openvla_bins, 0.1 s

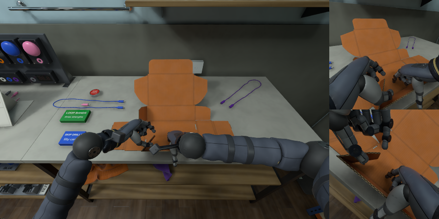R 30 170 604, -6 73 68, -18 -68 71, 69, tips 15 -12 123, 15 101 125, 6 44 74, -10 40 66, -21 39 60. L -50 105 550, 67 50 55, -15 82 -56, 25, tips 16 -20 124, 15 -76 125, 6 -44 74, -10 -40 66, -21 -39 60. Base. Head 10 45. Camera 564, 0 -71 -71

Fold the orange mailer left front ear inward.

128 128 128 128 128 128 144 128 128 128 128 128 128 128 128 128 128 128 128 128 128 128 122 121 121 128 128 128 71 127 129 128 128 128 128 128 128 128 128 128 128 128 128 128 128 128 128 128 128
